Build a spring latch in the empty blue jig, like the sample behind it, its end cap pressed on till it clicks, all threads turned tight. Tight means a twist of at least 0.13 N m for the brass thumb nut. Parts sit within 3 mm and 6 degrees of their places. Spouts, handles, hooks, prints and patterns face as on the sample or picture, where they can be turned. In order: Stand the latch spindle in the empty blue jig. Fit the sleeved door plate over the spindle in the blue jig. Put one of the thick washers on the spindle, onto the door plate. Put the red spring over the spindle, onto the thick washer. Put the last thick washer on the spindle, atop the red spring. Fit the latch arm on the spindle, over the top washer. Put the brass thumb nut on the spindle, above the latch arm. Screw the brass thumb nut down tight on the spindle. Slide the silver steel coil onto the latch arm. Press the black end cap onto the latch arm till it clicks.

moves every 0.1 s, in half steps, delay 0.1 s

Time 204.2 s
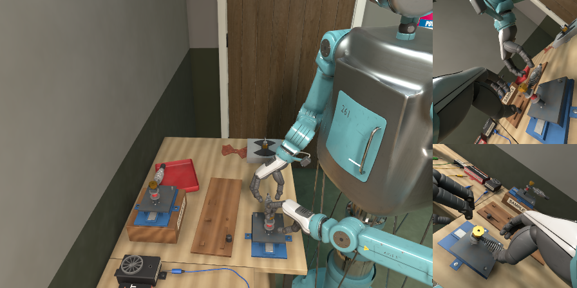C532 R534671446506598479400506500038t515520624i524573625m507574626e580642523 L537672417450580532553558438033t516477624i524429625m506429625e624629339

R473500482507464517500
R475500483507464517500
R476502482508464515500
R475502483508464515500
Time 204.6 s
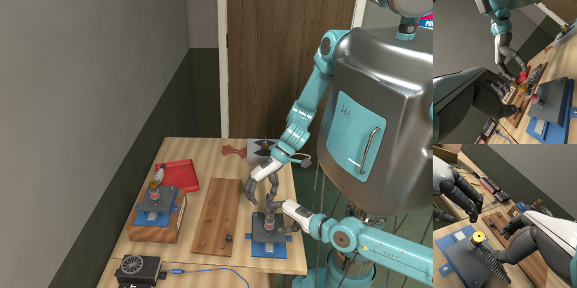C532 R529671442498599485403495475038t515520624i524573625m507574626e573639525 L537672417450580532553558438033t516477624i524429625m506429625e624629339

R473502482508464515500
R473502482508464515500
R475504483509464513500
R475504483509464513500
